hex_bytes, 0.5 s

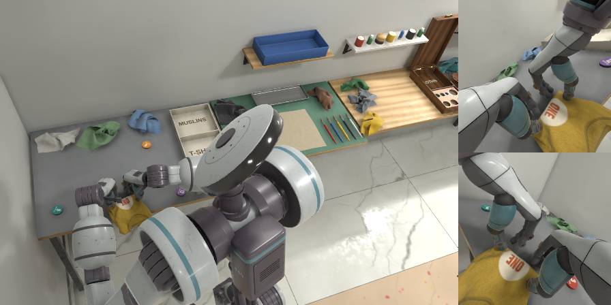R -260 1502 915, -8 99 -7, -72 -1 69, 34, tips 21 31 153, 30 85 154, 6 85 154. L -340 1489 868, 9 100 0, 7 -1 -100, 12, tips 21 -42 153, 30 -74 154, 6 -75 155. Base. Camera 1531, 8 78 61, 99 -10 0

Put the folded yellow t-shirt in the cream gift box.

7FF7FF80B800800800B708008008008008008008008008007FD80E7CC80883A7ABC727FE8758038007907FB8007987FF800800800
